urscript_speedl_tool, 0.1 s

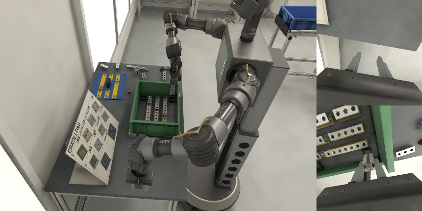R 144 980 1214, 0 100 0, 7 -1 100, 29. L -35 985 503, 0 100 0, 100 0 -10, 46. Base. Camera 1096, 3 68 73, 100 -5 0

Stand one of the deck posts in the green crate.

speedl(in_tool([-0.008, -0.006, 0.105, 0.00, 0.00, 0.00]), a=5) # right
rq_move(255) # right
speedl(in_tool([0.000, 0.000, 0.000, 0.00, 0.00, 0.00]), a=5) # left
rq_move(148) # left
set_base([0.000, 0.000, 0.00])
